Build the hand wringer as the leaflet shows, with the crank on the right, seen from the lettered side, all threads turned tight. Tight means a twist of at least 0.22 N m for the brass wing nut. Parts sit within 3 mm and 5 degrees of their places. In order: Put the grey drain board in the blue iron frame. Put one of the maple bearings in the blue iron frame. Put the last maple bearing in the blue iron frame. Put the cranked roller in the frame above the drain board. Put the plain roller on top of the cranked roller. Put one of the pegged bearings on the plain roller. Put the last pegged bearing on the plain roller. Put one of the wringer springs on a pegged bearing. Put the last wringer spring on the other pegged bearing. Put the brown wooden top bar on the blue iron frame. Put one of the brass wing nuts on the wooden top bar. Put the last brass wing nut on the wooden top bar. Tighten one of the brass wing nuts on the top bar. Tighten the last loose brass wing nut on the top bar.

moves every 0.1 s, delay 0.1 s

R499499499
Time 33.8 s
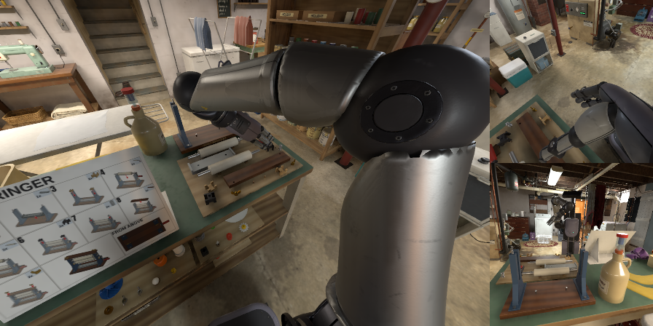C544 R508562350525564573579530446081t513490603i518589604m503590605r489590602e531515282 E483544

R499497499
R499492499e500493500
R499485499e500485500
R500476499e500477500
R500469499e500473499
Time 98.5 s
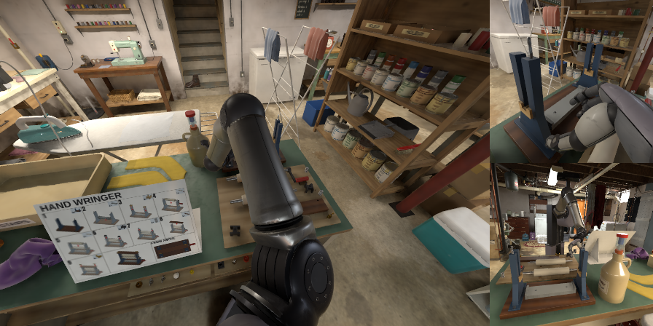C546 R480630397472570566587490548039t513504604i512575605m505536562r492534555e499542325 E444546

R500502498495484490500
R501503497493482489500
R502504497493481488500
R504505496492481488500
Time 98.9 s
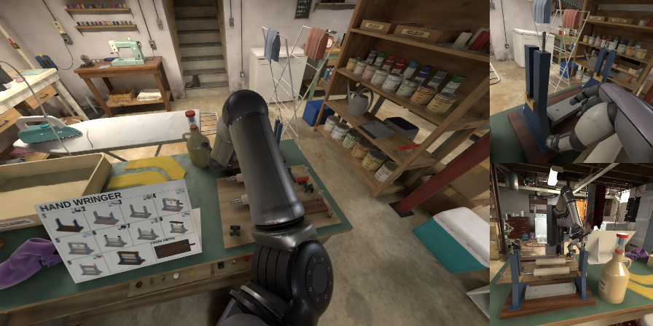C546 R480631396469577556577485563039t513504604i512575605m505536562r492534555e501540325 E444546

R505506496491481487500
R507507495490481486500
R508507495490481486500
R510508494490482486500
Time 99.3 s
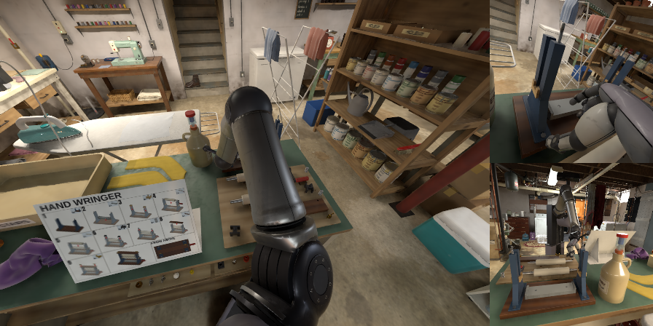C546 R481634395470586542559482578039t513504604i512575605m505536562r492534555e502538324 E444546

R512508494489482485500
R513508493489483485500
R514508493488483485500
R516508493488484485500
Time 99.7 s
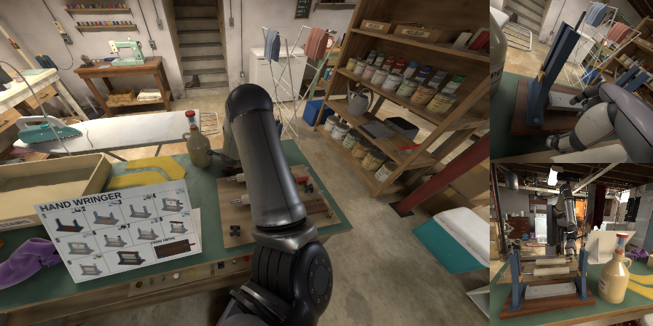C546 R485637393478594527540484590039t513504604i512575605m505536562r492534555e502537323 E444546

R519508493488484484500
R521508493487485484500
R522507493487485483500
R523506493486486483500
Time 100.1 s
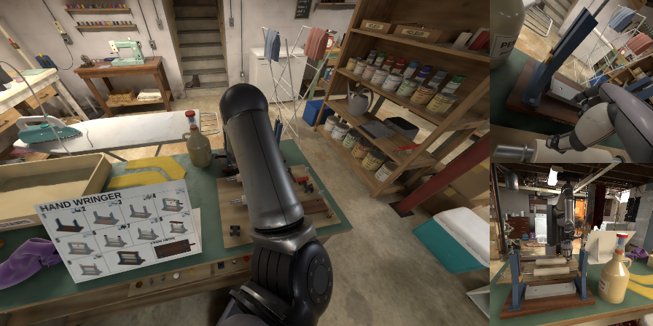C546 R491640391491599511521491597039t513504604i512575605m505536562r492534555e499537322 E444546

R525506494486486483500
R527506495486487483500
R529506496486488483500
R529505497486489483500
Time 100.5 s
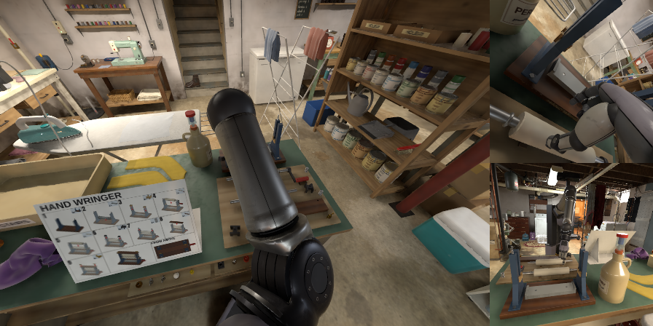C546 R499643389508600496505504600039t513504604i512575605m505536562r492534555e493539321 E444546

R528505499486490484500
R525506501487491486500
R523507503489493487500
R521509506490494489500
